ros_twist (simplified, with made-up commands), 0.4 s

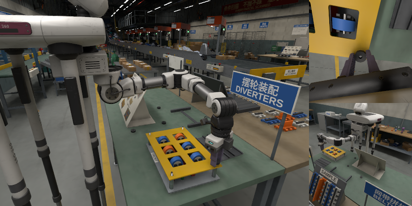R 596 -355 88, 1 0 -100, 92 39 0, 28. Base. Camera 217 -794 534, 27 89 -36, 96 -29 -1

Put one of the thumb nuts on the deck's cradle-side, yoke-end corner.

twist: {linear: {x: -0.001, y: -0.001, z: -0.001}, angular: {x: 0.00, y: 0.00, z: -0.10}}
gripper: {position: 0.040}
cmd_vel: {linear: {x: 0.000, y: 0.000}, angular: {z: 0.000}}
